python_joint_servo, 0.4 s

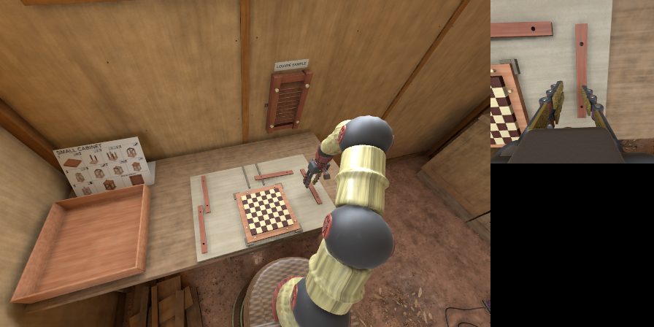R joints 30 29 36 78 1 37 -33, 565 -300 79, 0 1 -100, 5 -100 -1, 39. Torso joints 303. Base. Camera 54 173 970, 62 -11 -77, -18 -98 0
arm.servo_j([0.516, 0.510, 0.623, 1.370, 0.014, 0.641, -0.581])
arm.gripper.move(0.039)
torso.move(0.303)
base.move(0.000, 0.000, 0.000)

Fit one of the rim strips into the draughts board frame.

arm.servo_j([0.537, 0.576, 0.602, 1.301, 0.006, 0.655, -0.586])
